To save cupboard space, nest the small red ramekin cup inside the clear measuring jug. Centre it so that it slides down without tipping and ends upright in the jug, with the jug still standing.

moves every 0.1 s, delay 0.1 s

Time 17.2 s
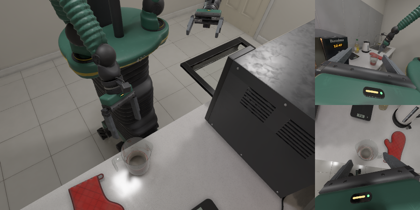C553 R476656340521590462442480421110e423541409 L549617431467507406407513533110e530546500

hold
hold
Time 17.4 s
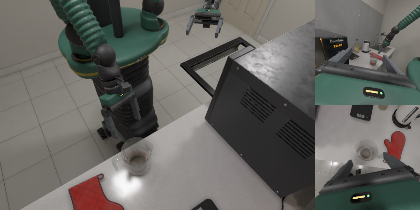C553 R476656340521590461442479421110e423541409 L549617431467507406407513533110e530546500

hold
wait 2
R499499501
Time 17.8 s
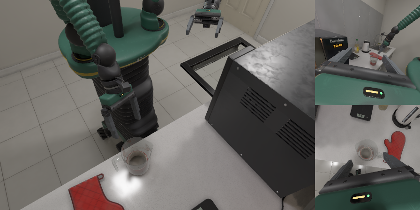C553 R476656340521590461442479421110e423541409 L549617431467507406407513533110e530546500

hold
hold
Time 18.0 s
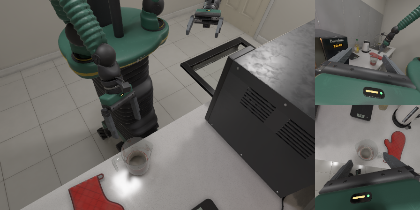C553 R476656340521590461442479421110e423541409 L549617431467507406407513533110e530546500

hold
hold
